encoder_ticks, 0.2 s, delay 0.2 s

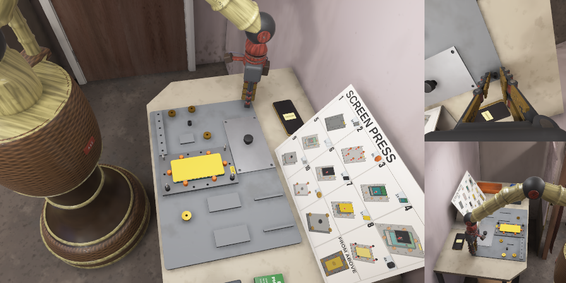R joints -23 42 24 67 0 47 18, 683 279 32, 0 0 -100, -8 100 0, 24. Torso joints 231. Base. Camera 716 -440 779, -12 56 -82, 97 24 2
1786,2524,2319,2808,2050,2585,2253,24,231,0,0,2048

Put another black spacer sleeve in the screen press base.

1786,2524,2319,2808,2050,2585,2253,8,231,0,0,2048
